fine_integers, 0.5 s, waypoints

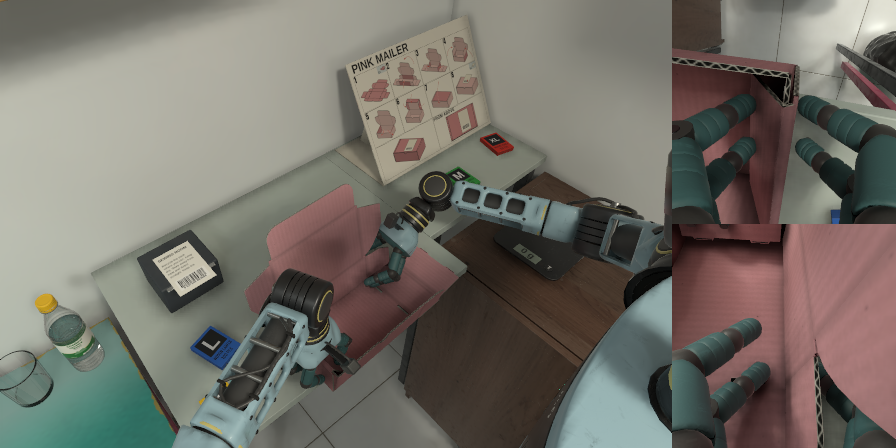R 507 -167 881, 11 84 -53, 99 -8 8, 30, tips 19 -23 131, 19 23 131, -19 23 131, -19 -19 130. L 430 35 889, 1 -10 -99, -3 99 -10, 28, tips 18 17 129, 19 -27 130, -19 -29 131, -19 17 130. Base. Camera 135 288 1639, 49 -49 -72, -72 -70 -1
50701,-16652,88102,-16633,-16116,-10034,2975,1858,-2313,13085,1857,2282,13058,-1857,2310,13074,-1857,-1867,12959,42987,3534,88915,-470,31329,-1578,2771,1832,1682,12912,1857,-2709,13029,-1857,-2913,13086,-1857,1692,12978,0,0,0

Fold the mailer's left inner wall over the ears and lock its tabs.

50693,-16372,86706,-16429,-16862,-10941,3021,1858,-2342,13085,1857,2314,13065,-1857,2237,13085,-1857,-3695,13554,41243,3092,89451,-6518,30802,185,4380,1832,2905,13145,1857,-3017,13139,-1857,-3609,13101,-1857,2968,13106,-10,-8,-1
